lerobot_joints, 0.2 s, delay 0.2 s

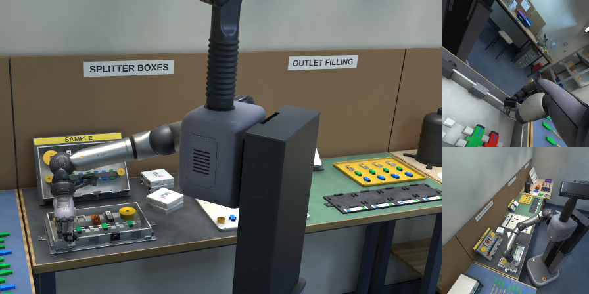R joints 61 17 102 63 105 79 91, 450 40 41, -8 2 -100, -60 80 6, 5, tips 13 28 104, 13 54 105, 5 37 53, -8 36 47. Torso joints 834. Base. Camera -486 1126 857, 40 -85 -36, -89 -44 6
{"j1.pos": 60.6, "j2.pos": 17.3, "j3.pos": 101.7, "j4.pos": 62.6, "j5.pos": 105.3, "j6.pos": 79.1, "j7.pos": 91.1, "grip.pos": 6, "thumb_x.pos": 13.3, "thumb_y.pos": 28.2, "thumb_z.pos": 104.2, "index_x.pos": 12.9, "index_y.pos": 53.9, "index_z.pos": 105.0, "middle_x.pos": 5.3, "middle_y.pos": 37.5, "middle_z.pos": 52.7, "ring_x.pos": -8.3, "ring_y.pos": 35.9, "ring_z.pos": 46.5, "t1.pos": 834.1, "forward.pos": 0.0, "left.pos": 0.0, "turn_left.pos": 0.0}

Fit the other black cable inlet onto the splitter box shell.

{"j1.pos": 59.8, "j2.pos": 16.7, "j3.pos": 101.3, "j4.pos": 61.2, "j5.pos": 105.0, "j6.pos": 78.4, "j7.pos": 89.9, "grip.pos": 11, "thumb_x.pos": 12.9, "thumb_y.pos": 24.9, "thumb_z.pos": 104.0, "index_x.pos": 12.8, "index_y.pos": 56.4, "index_z.pos": 104.8, "middle_x.pos": 5.3, "middle_y.pos": 37.5, "middle_z.pos": 52.7, "ring_x.pos": -8.3, "ring_y.pos": 35.5, "ring_z.pos": 46.9, "t1.pos": 833.8, "forward.pos": 0.0, "left.pos": 0.1, "turn_left.pos": 0.0}
